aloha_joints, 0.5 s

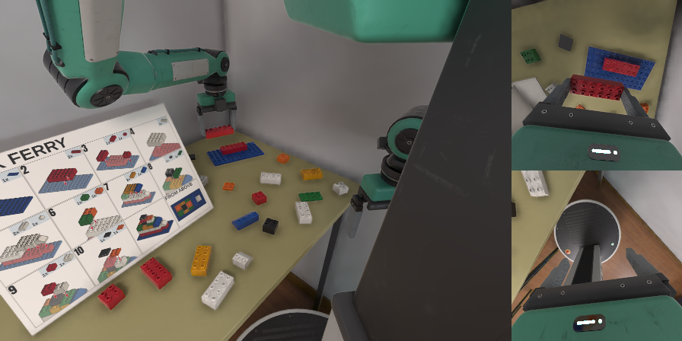R joints -37 16 -40 126 -12 -88 41, 124 -102 108, 0 0 -100, 0 -100 0, 110. L joints 35 27 -52 77 43 -85 57, 597 214 118, 0 1 -100, 35 -94 -1, 94. Torso joints 857. Base. Camera -204 190 491, 82 -11 -56, -12 -99 1
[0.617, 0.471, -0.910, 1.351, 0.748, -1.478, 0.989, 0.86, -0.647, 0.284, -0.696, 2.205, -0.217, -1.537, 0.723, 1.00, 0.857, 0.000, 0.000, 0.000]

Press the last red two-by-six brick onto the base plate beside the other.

[0.640, 0.298, -0.965, 1.105, 0.689, -1.359, 0.950, 0.72, -0.648, 0.284, -0.696, 2.206, -0.218, -1.537, 0.724, 1.00, 0.857, 0.000, 0.000, 0.000]
